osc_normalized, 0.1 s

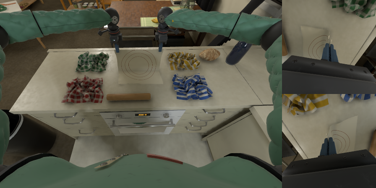R 857 -137 1088, -1 0 -100, -100 -2 1, 3. L 848 164 1088, -1 0 -100, 100 2 -1, 3. Base. Head 0 55. Camera 133 0 1580, 57 0 -82, 0 -100 0

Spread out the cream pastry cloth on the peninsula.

[0.053, 0.000, -0.049, 0.000, 0.000, 0.000, 0.97, 0.052, 0.000, -0.055, 0.000, 0.000, 0.000, 0.97, 0.000, 0.000, 0.000, 0.000, 0.000]
